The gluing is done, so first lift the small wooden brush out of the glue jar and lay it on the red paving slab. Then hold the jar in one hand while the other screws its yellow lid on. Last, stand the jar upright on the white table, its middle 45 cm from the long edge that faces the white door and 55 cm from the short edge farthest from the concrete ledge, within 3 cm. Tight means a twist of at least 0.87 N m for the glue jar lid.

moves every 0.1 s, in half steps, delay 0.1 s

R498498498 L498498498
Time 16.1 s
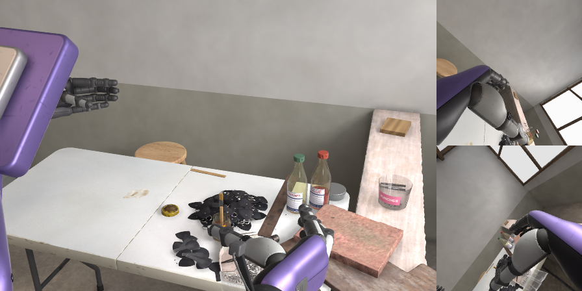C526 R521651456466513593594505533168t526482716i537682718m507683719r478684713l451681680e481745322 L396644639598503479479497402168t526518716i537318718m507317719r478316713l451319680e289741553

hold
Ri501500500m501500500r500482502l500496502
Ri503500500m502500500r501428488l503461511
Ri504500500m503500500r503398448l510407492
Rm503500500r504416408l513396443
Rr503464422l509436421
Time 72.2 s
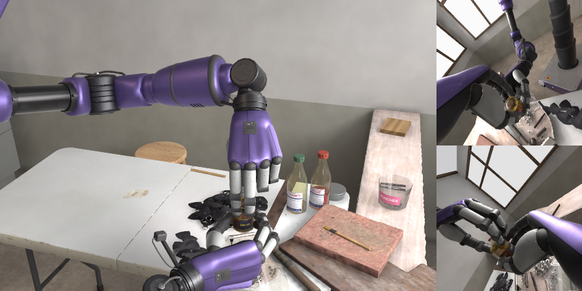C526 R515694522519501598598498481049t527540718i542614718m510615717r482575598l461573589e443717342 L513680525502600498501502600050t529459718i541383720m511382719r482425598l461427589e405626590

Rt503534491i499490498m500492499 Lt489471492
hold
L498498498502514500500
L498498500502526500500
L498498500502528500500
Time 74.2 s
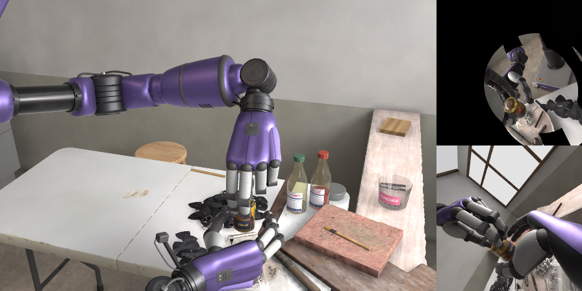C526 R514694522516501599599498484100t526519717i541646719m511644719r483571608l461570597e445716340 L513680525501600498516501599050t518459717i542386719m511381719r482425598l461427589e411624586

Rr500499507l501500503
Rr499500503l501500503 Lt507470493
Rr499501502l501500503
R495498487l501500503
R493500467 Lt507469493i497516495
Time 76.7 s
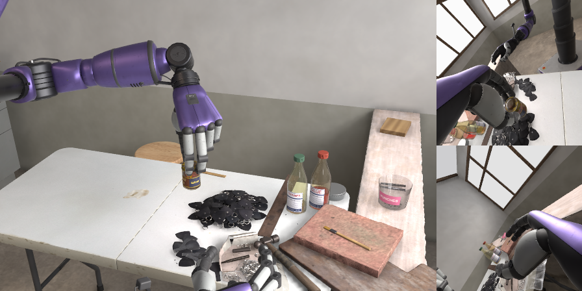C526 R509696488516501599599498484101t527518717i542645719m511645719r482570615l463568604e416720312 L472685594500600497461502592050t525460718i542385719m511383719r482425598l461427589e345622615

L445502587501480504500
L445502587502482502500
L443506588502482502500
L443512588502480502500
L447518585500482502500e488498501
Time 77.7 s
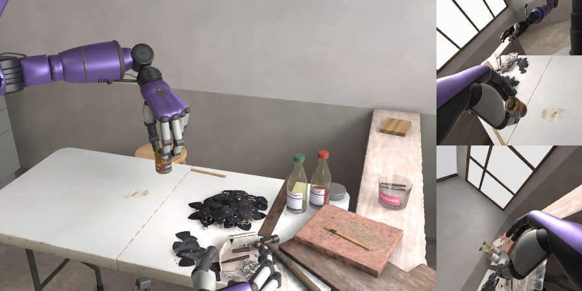C526 R509696488516502599599498484101t527518717i542645719m511645719r482570615l463568604e416720312 L445699638499600496436503577050t527460718i542384720m511383719r482425598l461427589e322619616

L473548536504498501500
L480542529
L484538520t503469493i497518495m500512496
L489530515e541514499
L491518508
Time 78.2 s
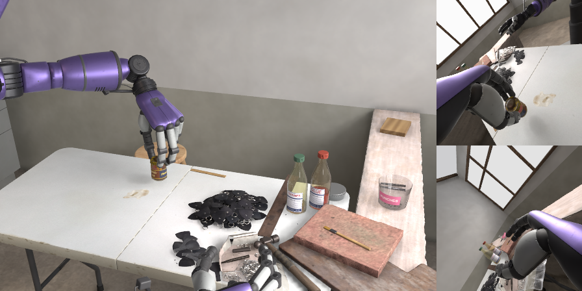C526 R509696488516501599599498484101t527518717i542645719m511645719r482570615l463568604e416720312 L440710646499600496435502576050t527460718i542384720m511383719r482425598l461427589e323622616

L497504503
hold
L498496498
hold
hold
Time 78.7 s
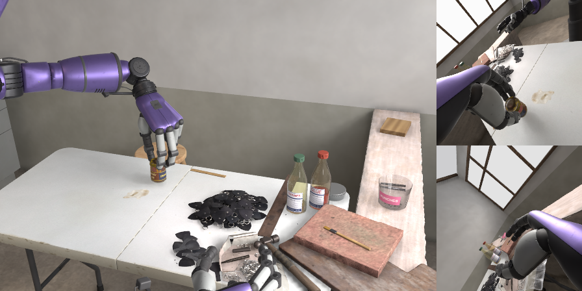C526 R509696488516501599599498484101t527518717i542645719m511645719r482570615l463568604e416720312 L439711647499600498435501576050t527460718i542384720m511383719r482425598l461427589e323622616

L498498498
L497506497502500498500
L497514497501500496500
L495516497501500496500
L495512497501498496500
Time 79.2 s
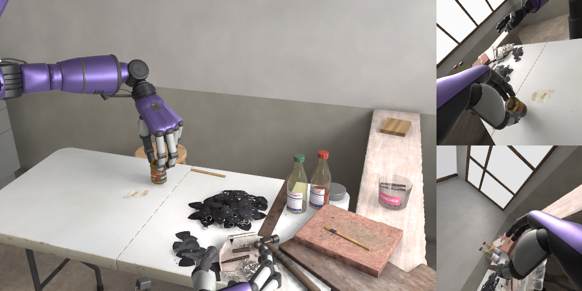C526 R509696488516501599599498484101t527518717i542645719m511645719r482570615l463568604e416720312 L439714647500600498435502576050t527460718i542384720m511383719r482425598l461427589e321622615

L497506497
L497500497502500498500
hold
hold
hold
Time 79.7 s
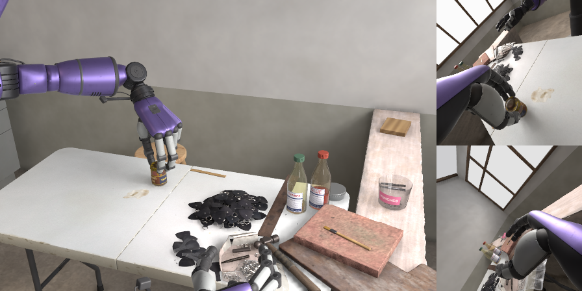C526 R509696488516501599599498484101t527518717i542645719m511645719r482570615l463568604e416720312 L439715647502600500435502576050t527460718i542384720m511383719r482425598l461427589e319622615

hold
hold
hold
hold
Lt501484497i498509498m500506498
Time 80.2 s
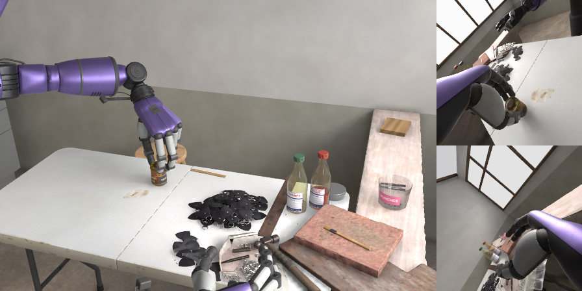C526 R509696488516501599599498484101t527518717i542645719m511645719r482570615l463568604e416720312 L439715647502600499435502576050t527460718i542384720m511383719r482425598l461427589e320622615

Lt500501500i500501500m500501500l500500501
Lt500501500i500499500m500499500l500500501
Lt500502500i500497500m500497500l501500500
Lt500503500i500496500m500496500l501500500
Lt500507500i500489500m500491500r500501503l501501503
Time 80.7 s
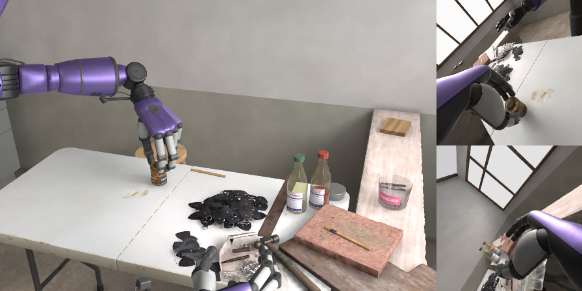C526 R509696488516501599599498484101t527518717i542645719m511645719r482570615l463568604e416720312 L439716647502600499435502576057t526463718i542381720m511379719r482425598l461427589e320622615

Lt500514500i499482500m500483500r500500506l502504508
Lt500516500i499479500m500480500r500502506l501502506
Lt500510500r500503511l501502508
Ll501501507
Lr500499505l501502507
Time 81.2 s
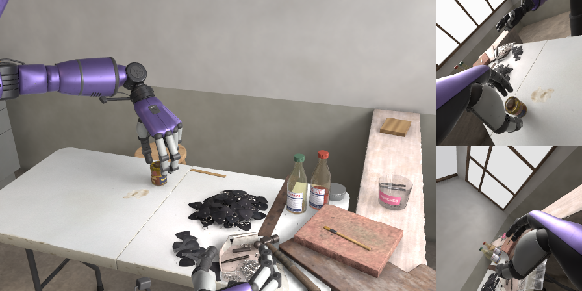C526 R509696488516501599599498484101t527518717i542645719m511645719r482570615l463568604e416720312 L439716647502600499435502576096t526480718i542357720m511357719r482429611l462431600e320622615

Lt500499500r500500504l501500503
L498486498l501500502
L498464498l501500501
L497442497500500500500r500501501
L494426493r500501501
